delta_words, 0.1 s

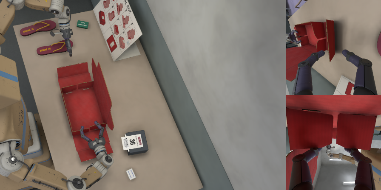R 21 1671 494, -40 21 89, -91 0 -41, 61, tips 0 -39 146, 0 39 146. L -124 1613 919, 20 78 -59, -25 62 74, 48, tips 0 33 146, 0 -32 147. Base. Camera 1760, 18 91 38, 98 -19 0

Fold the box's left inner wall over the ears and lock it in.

R down 5 near 1 tipaway 0 open 4t500498500i500502500 L left 2 down 50 away 8 tipnear 5 tipright 2t500500501i500499500 B500500500
